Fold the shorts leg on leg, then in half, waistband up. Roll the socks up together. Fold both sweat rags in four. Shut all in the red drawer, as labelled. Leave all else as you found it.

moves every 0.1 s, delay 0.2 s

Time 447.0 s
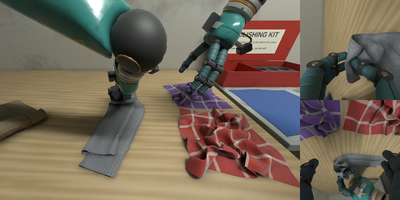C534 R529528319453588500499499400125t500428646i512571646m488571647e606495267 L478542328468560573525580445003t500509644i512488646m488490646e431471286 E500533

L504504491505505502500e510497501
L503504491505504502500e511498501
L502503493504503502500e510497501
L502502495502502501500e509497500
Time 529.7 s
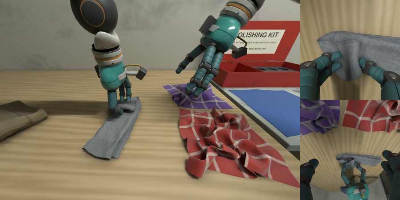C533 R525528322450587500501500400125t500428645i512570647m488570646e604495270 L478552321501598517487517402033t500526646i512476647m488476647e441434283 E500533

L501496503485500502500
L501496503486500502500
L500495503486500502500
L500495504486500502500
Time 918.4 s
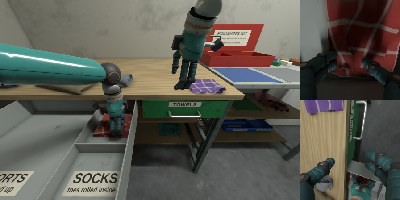C533 R524533337491592537510538408059t500461646i512537647m488538646e584441282 L470587330500600500500500600048t500533646i512468647m488467647e422502278 E500533

Lt500520499i500480499m500480499
L500501501t500513498i500486498m500486498
L500501502i500499500m500497500
Lt500502499i500506500m500506500
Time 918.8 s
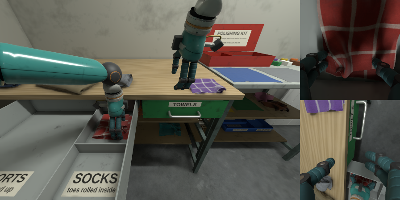C533 R524533337491592537510538408059t500461646i512537647m488538646e584441282 L470587330500600499500501600091t500554645i512446646m488446646e424502278 E500533

L500500502t500498500i500508501m500508501
L500501502t500496501m500507501
L500502502t500493501
Lt500495501m500502500
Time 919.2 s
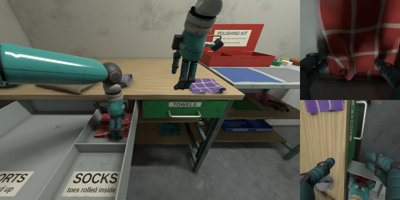C533 R524532337491592537510538408059t500461646i512537647m488538646e584441281 L469587331500600499500501600090t500557644i512450646m488449646e424502278 E500533

Lt500491501i500507500m500508500
Lt500483501i500515500m500515500
Lt500477499i500520499m500519499
Lt500482499i500515499
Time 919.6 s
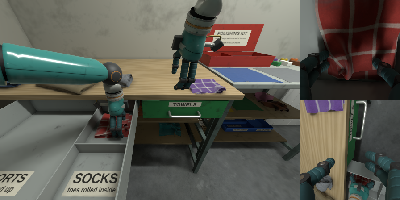C533 R524533337491592537510538408059t500461646i512537647m488538646e584441282 L470587332500600500500500600075t500549645i512457646m488456646e425502278 E500533

L499503499t500491499i500508499
Lt500493499i500508499m500508499
Lt500497500i500505500m500505500
Lt500498500
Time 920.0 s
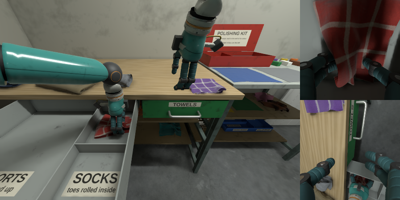C533 R524533337491592537510538408059t500461646i512537647m488538646e584441282 L470587332500600500500500600046t500533644i512471646m488470645e425502278 E500533

Lt500500501i500502501m500502501
Lm500501501
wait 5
L499502499
L499501499
hold
hold
hold
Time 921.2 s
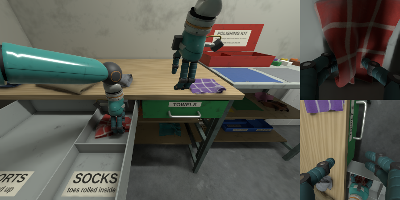C533 R524533337491592537510538408059t500461646i512537647m488538646e584441282 L470587332500600500500500600039t500531645i512476646m488475646e425502278 E500533

L500500500
hold
L500501500
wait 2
Lt500501500
Lt500503501i500495501m500496501
Lt500508501i500488501m500489501
Lt500510500i500485500m500486500
Lt500509500m500488500
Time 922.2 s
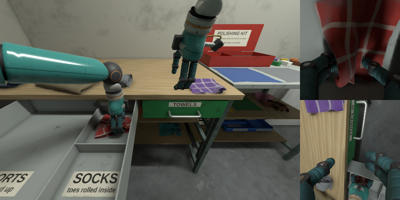C533 R524532337491592537510538408059t500461646i512537647m488538646e584441281 L470587332500600499500501600042t500532645i512474647m488473647e425502278 E500533

Lt500507500
Lt500505500i500497500m500496500
hold
hold
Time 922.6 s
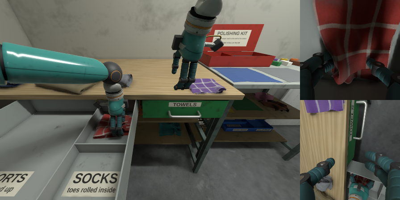C533 R524533337491592537510538408059t500461646i512537647m488538646e584441282 L470587332500600499500501600064t500542645i512461647m488461647e425502278 E500533

hold
Lt500506500i500494500m500493499
Lt500514500i500488500m500485499
Lt500515499i500488500m500485499
Lt500512499i500490499m500493500
Li500493499m500499500
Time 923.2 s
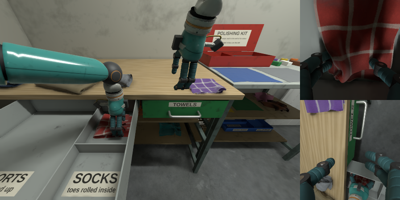C533 R524532337491592537510538408059t500461646i512537647m488538646e584441282 L470587332500600499500501600083t500552645i512453647m488451646e425502278 E500533

Lt500499500m500502500
Lt500494501i500500501
Li500502501
hold
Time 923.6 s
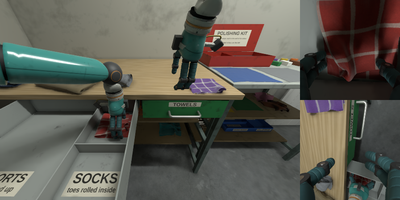C533 R524532337491592537510538408059t500461646i512537647m488538646e584441281 L470587332500600499500501600096t500560645i512446646m488447646e425502278 E500533

Lt500497501i500502500
Lt500497500
Lm500501501
hold
L499501499
hold
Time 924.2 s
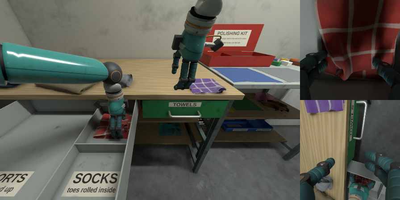C533 R524533337491592537510538408059t500461646i512537647m488538646e584441281 L470587332500600499500501600088t500553645i512448647m488448646e425502278 E500533

hold
L500500500
L500498500
L500495500
L500490498502499499500
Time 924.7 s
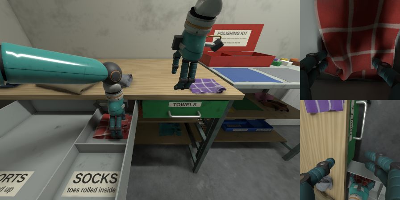C533 R524533337491592537510538408059t500461646i512537647m488538646e584441282 L469587331500600499500501600087t500552645i512448647m488448647e425502278 E500533

L501484495505499499500t500501500
L500477492507500500500
L498471491508500500500
L496463491510500500500
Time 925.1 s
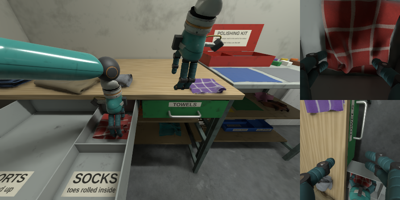C533 R524532337491592537510538408059t500461646i512537647m488538646e584441281 L470582330500600504499496600087t500553645i512448647m488448647e420500278 E500533

L494458493511500500500
L492455497511500500500
L490455501511500500500
L488457505510500500500
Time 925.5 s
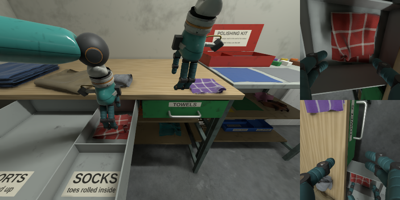C533 R524532337491592537510538408059t500461646i512537647m488538646e584441281 L467565327500598520499480598088t500553645i512448647m488448647e407493276 E500533

L487460509508500500500
L487464513507500500500
L489470514505500500500
L494483509
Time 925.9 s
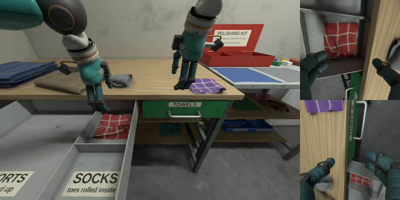C533 R524533337491592537510538408059t500461646i512537647m488538646e584441281 L462546331500594534499466594088t500553645i512448647m488448647e398483274 E500533

L498494504
L500500501500500500500
hold
hold
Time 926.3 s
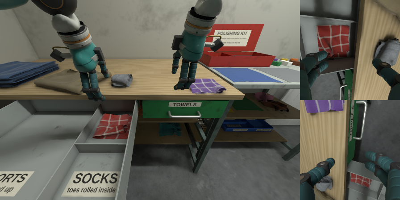C533 R524533337491592537510538408059t500461646i512537647m488538646e584441282 L459540334500593537499463593088t500553645i512448647m488448647e396479273 E500533

B500497500
B501492500
B502486500
B502480499
B502476499
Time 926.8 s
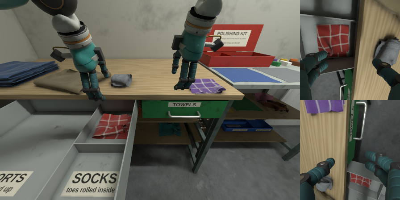C533 R525532337492592537510538408059t500461646i512537647m488538646e585441282 L460540334500593537499463593088t500553645i512448647m488448647e397479273 E500533

B503472500
B504468500
B504466499
B503465499
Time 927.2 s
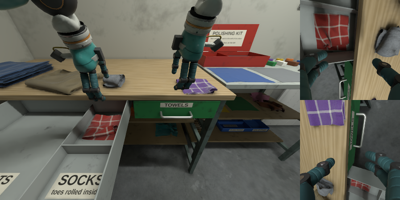C533 R524532337491592537510538408059t500461646i512537647m488538646e584440282 L460539335500593537500463593088t500553645i512448647m488448647e396478274 E500533

B503464499
L499500499 B504465499
B504466499
B503468500
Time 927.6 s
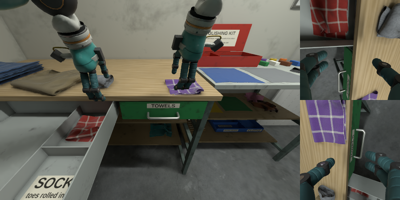C534 R526537339491592537510538408059t500461646i512537647m488538646e585445284 L461545337500593537499463593088t500553645i512448647m488448647e397483276 E500533

B503472500
B503476499
B502481499
B501486500
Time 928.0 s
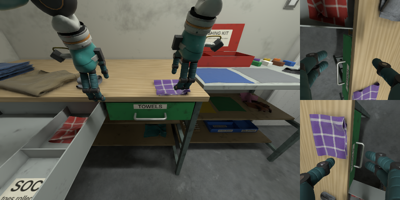C533 R525533335491592537510538408059t500461646i512537647m488538646e585441280 L461540333500593537500463593088t500553645i512448647m488448647e396479272 E500533

B501491500
B502496500
B510497500
B524492500
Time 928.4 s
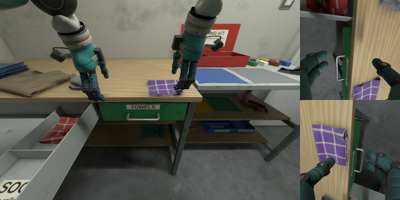C533 R525535337491592537510538408059t500461646i512537647m488538646e585443282 L460543335500593537500463593088t500553645i512448647m488448647e396482274 E500533

B538487501
B547484501
B547483500
B540485500
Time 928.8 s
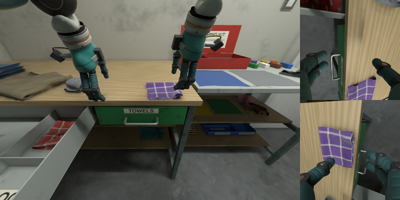C533 R526532341491592538510538408059t500461646i512537647m488538646e586440287 L461539338500593538499462593088t500553645i512448647m488448647e398479279 E500533

B527490501
B511496501
hold
hold
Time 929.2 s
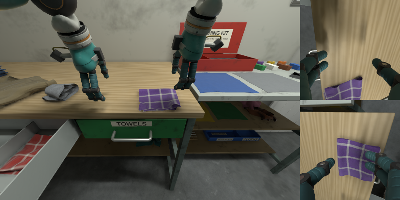C532 R522530336491593537510538408059t500461646i512537647m488538646e582437280 L457537333500593537499463593088t500553645i512448647m488448647e394476271 E500533

hold
hold
hold
hold
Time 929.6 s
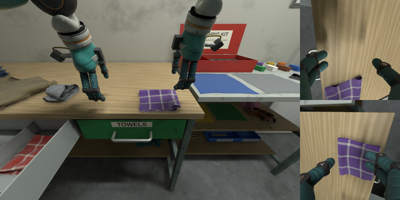C533 R524534338491592537510538408059t500461646i512537647m488538646e584442283 L459541335500593538499462593088t500553645i512448647m488448647e396480275 E500533

hold
hold
hold
L493499502499500500500t500504500i500496500m500495500
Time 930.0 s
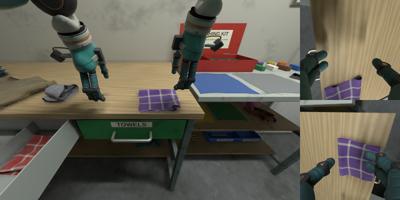C533 R524532337491592537510538408059t500461646i512537647m488538646e583440281 L459540334500593537500463593088t500553645i512448647m488448647e395479274 E500533

L486496504497500500500t500512500i500488500m500488500
L477495507495500500500
L471494509494500500500
L468495509493500500500
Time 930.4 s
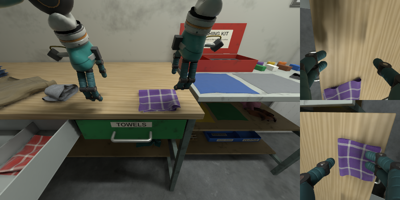C533 R524532337491592537510538408059t500461646i512537647m488538646e583440281 L456539335500593535500465593096t500557646i512444647m488444647e394478273 E500533

L468495509493500500500
L469496508493500500500
L468497508493500500500
L468499508493500500500
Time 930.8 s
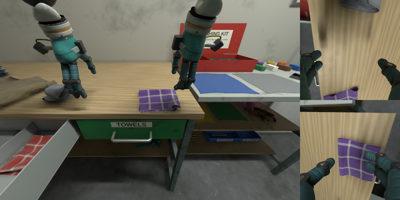C533 R524532337491592537510538408059t500461646i512537647m488538646e583440281 L443537338500597526500474597111t500565645i512436647m488437647e390474271 E500533

L468499509494500501500
L467500509494500501500
L466500508494499500500
L466501508494499500500
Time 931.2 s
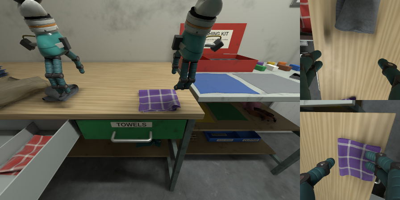C533 R524532337491592537510538408059t500461646i512537647m488538646e583440281 L429536342500599516500484599111t500565645i512436647m488437647e389473270 E500533

L467502507494500500500
L471505505494500500500
L474508504495500501500
L481511502496500501500
